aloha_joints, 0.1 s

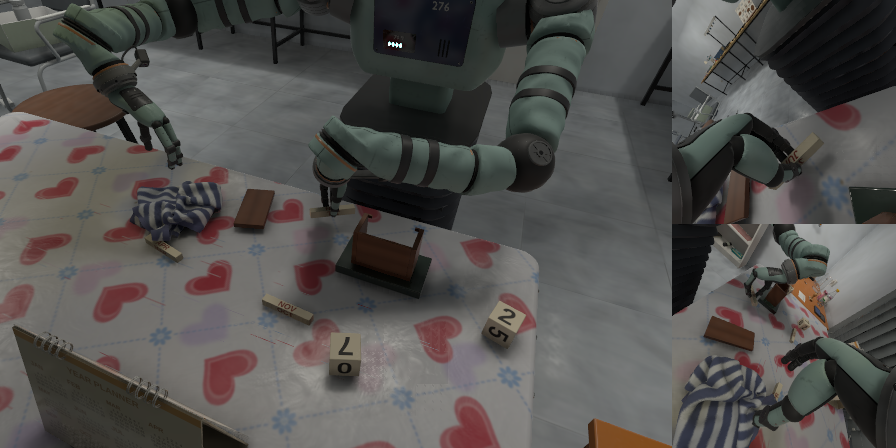R joints 43 73 -21 90 135 -93 -29, 510 -340 145, 0 0 -100, 26 97 0, 68, tips 13 -1 104, 18 80 105, 3 79 105. L joints 67 16 -52 82 123 -112 -39, 409 -56 46, 5 2 -100, 82 57 5, 9, tips 13 -27 104, 17 -48 105, 3 -49 105. Torso joints 185. Base. Camera 963 171 530, -70 -27 -66, -39 92 3
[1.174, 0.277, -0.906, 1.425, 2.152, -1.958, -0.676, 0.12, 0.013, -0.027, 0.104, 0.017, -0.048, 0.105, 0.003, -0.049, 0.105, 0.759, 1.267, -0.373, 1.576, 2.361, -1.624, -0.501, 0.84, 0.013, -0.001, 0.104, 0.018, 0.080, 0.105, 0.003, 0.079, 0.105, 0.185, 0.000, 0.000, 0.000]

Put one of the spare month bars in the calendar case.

[1.221, 0.406, -0.947, 1.617, 2.231, -2.056, -0.657, 0.00, 0.014, -0.037, 0.101, 0.017, -0.041, 0.103, 0.004, -0.046, 0.103, 0.759, 1.268, -0.373, 1.578, 2.361, -1.624, -0.500, 0.84, 0.013, -0.001, 0.104, 0.018, 0.079, 0.105, 0.003, 0.080, 0.105, 0.185, 0.000, 0.000, 0.000]
